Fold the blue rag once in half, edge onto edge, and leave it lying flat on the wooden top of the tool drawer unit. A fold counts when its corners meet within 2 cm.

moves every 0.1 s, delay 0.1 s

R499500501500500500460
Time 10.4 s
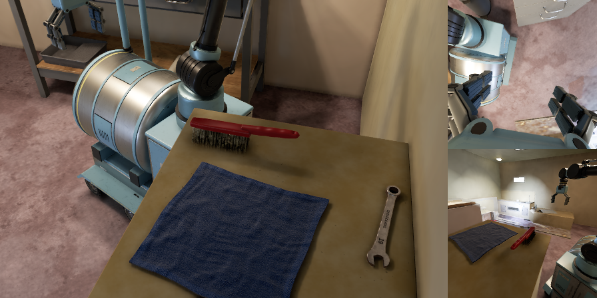C541 R400643528499600500436500423120

R505500496500501500460
R514500488500503500460
R525501479500506500460
R533501472500508500460
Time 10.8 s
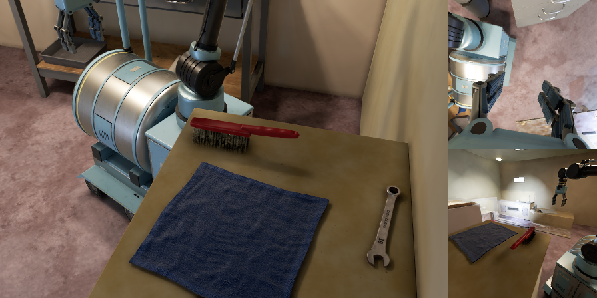C541 R404643525499600500434500425069

R539501468500509499472
R541502466499509499500
R542502466499509499500
R543502466499510499500
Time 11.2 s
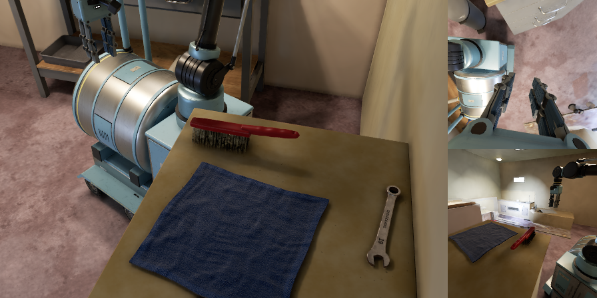C541 R420644511499600501425499434040

R542501465499510499500
R542501465499510499500
R543502465499509499500
R543502465499509498500
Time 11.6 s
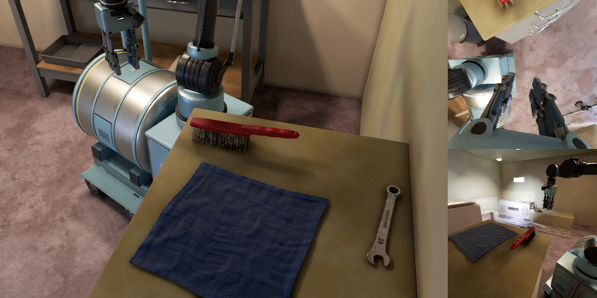C541 R438645497498600501416499445040

R542502464499510498500
R542501465499510499500
R543502465499510499500
R543502465499510498500
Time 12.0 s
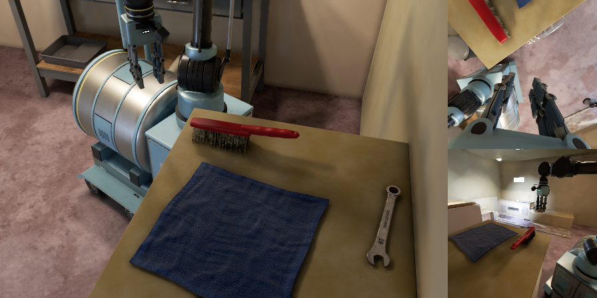C541 R455646482498600501410499457040

R542502464499510498500
R542501465499510499500
R542502465500510499500
R543502464500510499500
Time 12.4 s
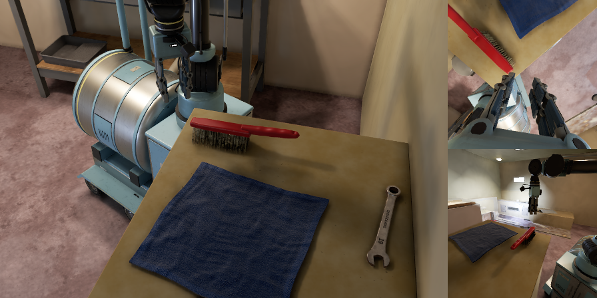C541 R473647468498600500405499470040

R543502464499510499500
R543502464499511499500
R542503465499511498500
R542503464500511498500
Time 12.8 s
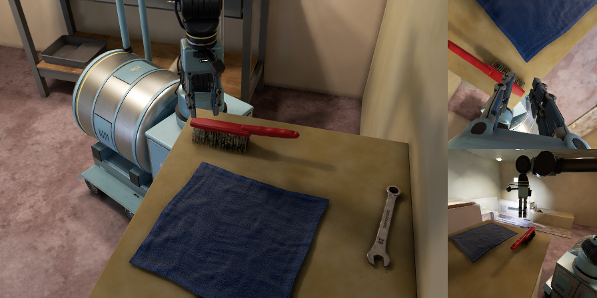C541 R490648453498600500401499485040

R542503465500511499500
R542504464500512499500
R542504465499513499500
R542504464499513499500
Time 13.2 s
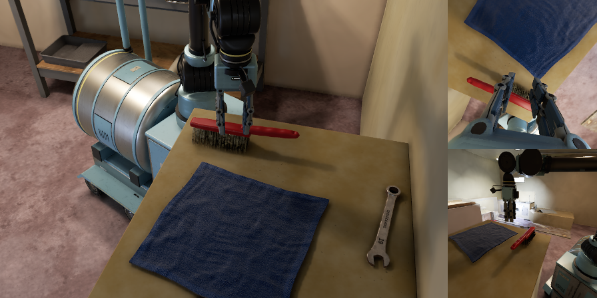C541 R508650439499600501400499501040

R542504465499513499500
R542505465500514499500
R542506465500514499500
R542508464499511499500
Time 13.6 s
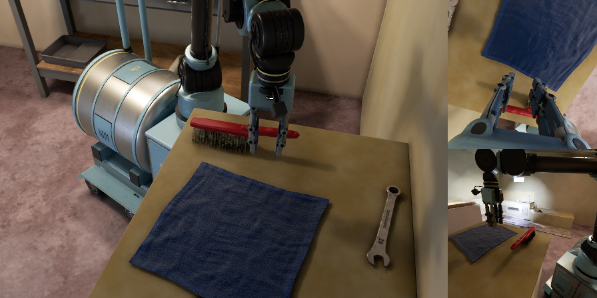C541 R525652424499600501402499520040

R541511465499508499500
R540514466499505499500
R538519468500504499500
R535525470500504500500
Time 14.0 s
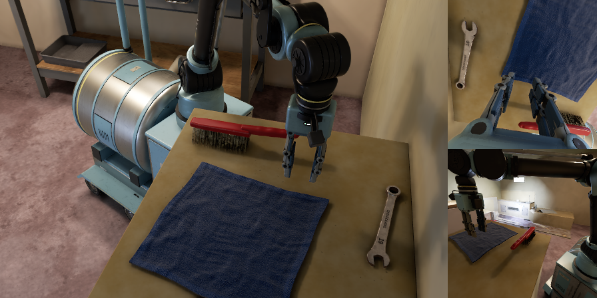C541 R542657410500600500405500531040

R529532476499505500500
R519537484499506499500
R510533491499505499500
R506527494500504499500
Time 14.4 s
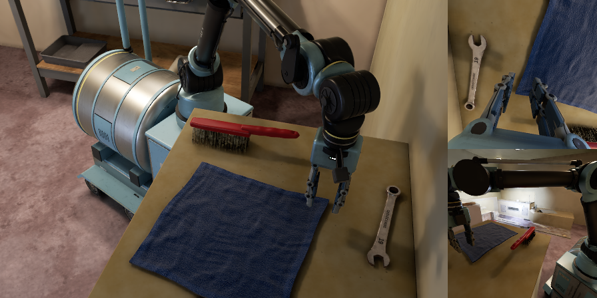C541 R553671401500600500407500538040

R503515498
hold
hold
hold
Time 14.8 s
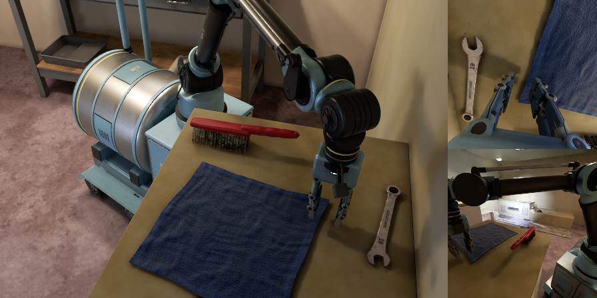C541 R554676399500600500408500540040

R499499500
hold
R499498500
hold
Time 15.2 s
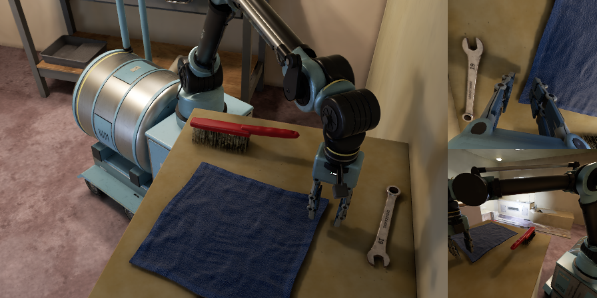C541 R554676399500600500408500540040

R499498501
hold
hold
hold
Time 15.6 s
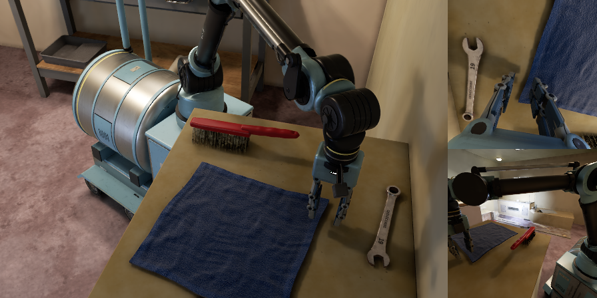C541 R554676399500600500408500540040

R497500501
R496501502
R495502503
R496502503
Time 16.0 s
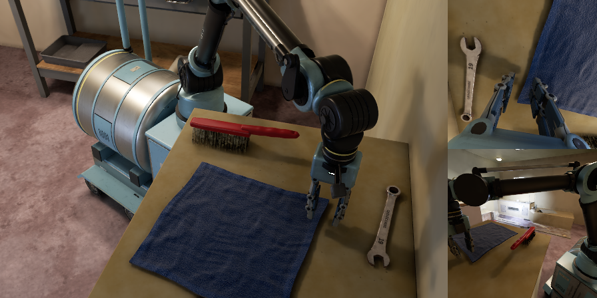C541 R553677400500600500408500540040

R495502502
R495502502
R495502502
R496501502
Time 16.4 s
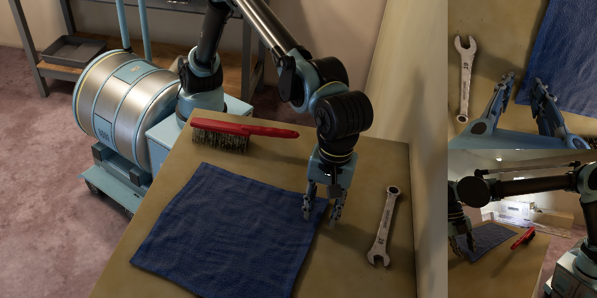C541 R552678401500600500408500540040

R495501502
R495502503500501500500
R495502503
R496502502
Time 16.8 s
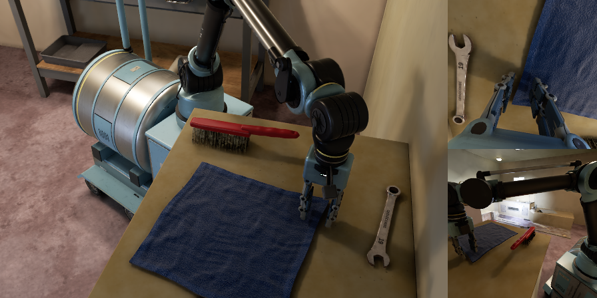C541 R550680401500600500409500541040

R497503501
R498505500
R499505500
R499505500
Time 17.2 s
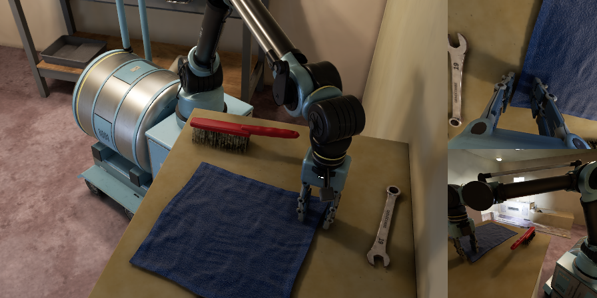C541 R549682402500600500409500541040

R499505501
R499499501
hold
hold
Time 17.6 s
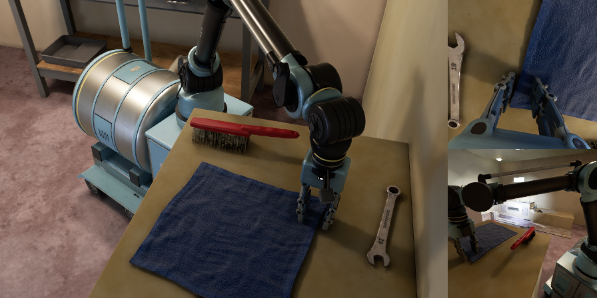C541 R549682402500600500409500541040

hold
hold
hold
R500499500500500500460
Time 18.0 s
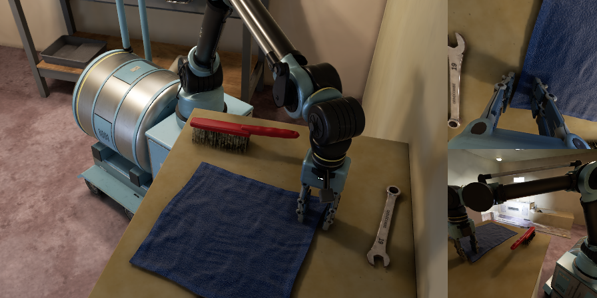C541 R549682402500600500409500541040

hold
R500500501
R499500501
hold
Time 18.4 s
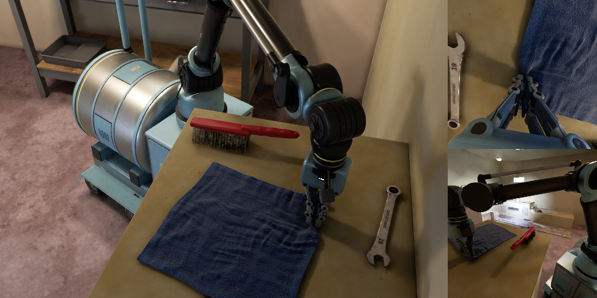C541 R549682402500600500409500541005

R499500500
hold
R499501501
hold
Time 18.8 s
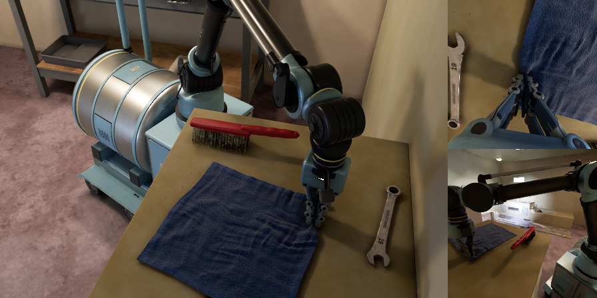C541 R549682402500600500409500541005

hold
hold
hold
R499501500
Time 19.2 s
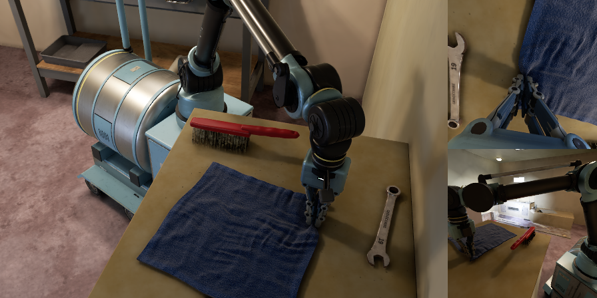C541 R549682402500600500409500541004

hold
hold
hold
R498491501
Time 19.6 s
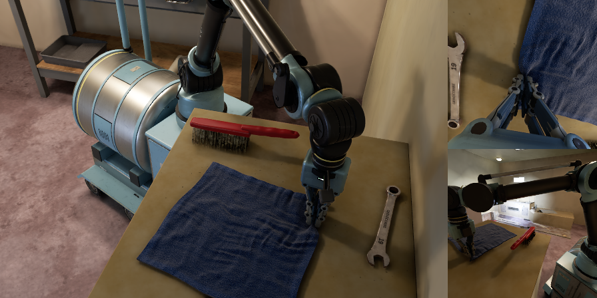C541 R549682402500600500409500541004

R495482503500499500500
R490471505
R485465507
R478460511499500499500
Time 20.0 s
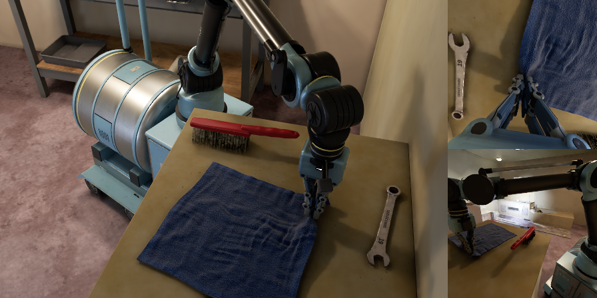C541 R547675403500600500408500540004

R472460514498500498500
R465464517497500494500
R461471519496500490500
R457479521495500488500
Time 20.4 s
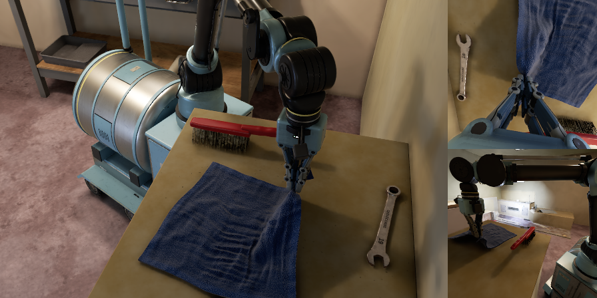C541 R535660409506600497408506540004

R456486522495500488500
R454495522495500488500
R454503522495500488500
R455512522495500488500
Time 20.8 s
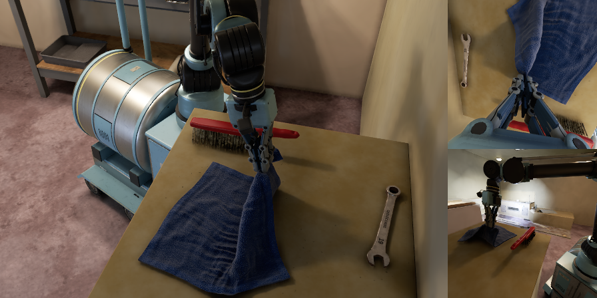C541 R518656417523597490411525539004

R458520520495500488500
R463528518495500488500
R468533515495500488500
R475534512495500490500
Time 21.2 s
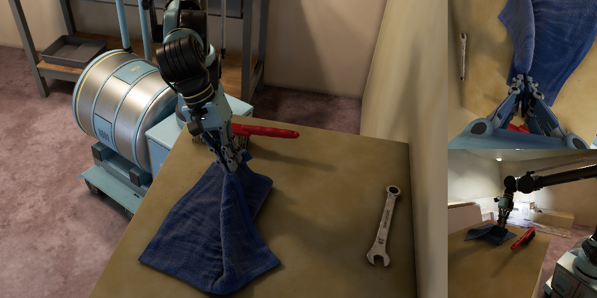C541 R502665425540590483417543536004

R482532509496500492500
R490526506498500495500
R494519503
R497510501
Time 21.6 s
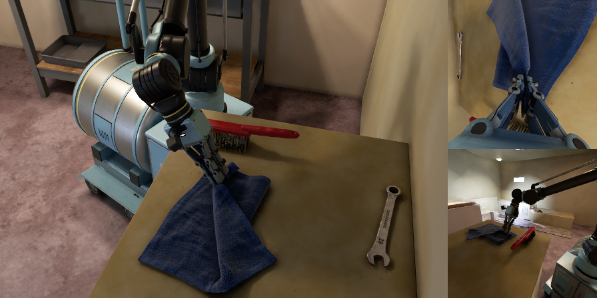C541 R496678428549585478422553534004

hold
hold
hold
R496498502500500500514
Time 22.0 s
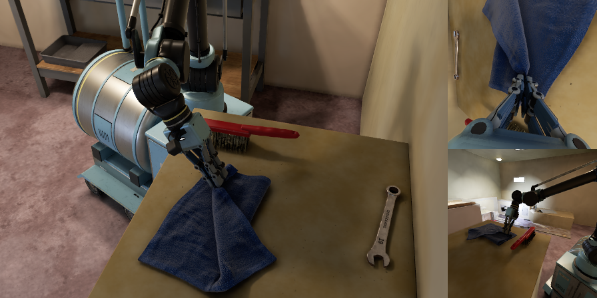C541 R495680428548585479422553534004

R492497503
R486499506
R482501508
R479495510500498500500
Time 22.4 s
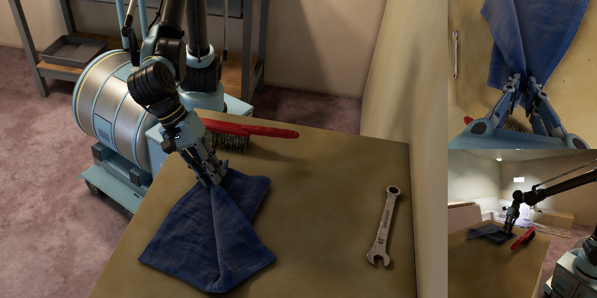C541 R492680430548585479422553534018

R480486508500496502500
R491476499500492505500
R503472489499488508500
R513474478499485509500
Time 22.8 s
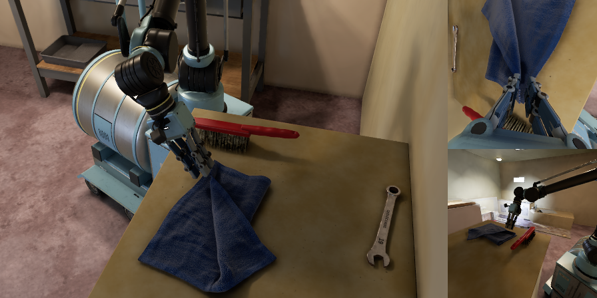C541 R486673431546587482417549528018

R519480471499484509500
R522488465499484509500
R523493464499485509500
R522497466499485509500
